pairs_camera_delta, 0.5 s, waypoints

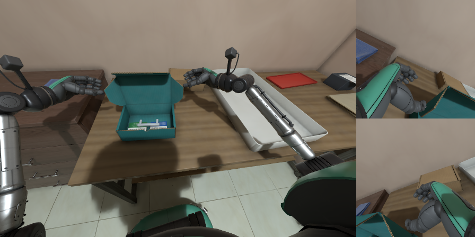R 37 -166 516, -93 19 33, 8 -74 67, 59, tips 15 10 124, 21 83 126, 4 84 125, -13 84 121, -27 86 109. L -308 -121 459, 78 -4 62, 49 66 -57, 58, tips 15 -10 125, 21 -83 126, 4 -84 126, -13 -84 122, -28 -86 109. Base. Head -14 40. Camera 1271, 4 -66 -75

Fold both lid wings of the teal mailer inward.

R: position x=-1 y=-1 z=+0 rotation rx=-0.1 ry=+0.4 rz=-0.1 grip=+1 thumb thumb_x=+0 thumb_y=+0 thumb_z=+0 index index_x=+0 index_y=+1 index_z=+0 middle middle_x=+0 middle_y=+0 middle_z=+0 ring ring_x=+0 ring_y=+0 ring_z=+0 little little_x=+0 little_y=+0 little_z=+0 | L: position x=+0 y=+0 z=-1 rotation rx=-0.3 ry=-0.4 rz=+0.0 grip=-1 thumb thumb_x=-1 thumb_y=+0 thumb_z=+0 index index_x=+0 index_y=+0 index_z=+0 middle middle_x=+0 middle_y=-1 middle_z=+0 ring ring_x=+0 ring_y=+0 ring_z=+0 | base forward=+0 left=+0 turn_left=+0.0 | head pan=-0.2 tilt=-0.1
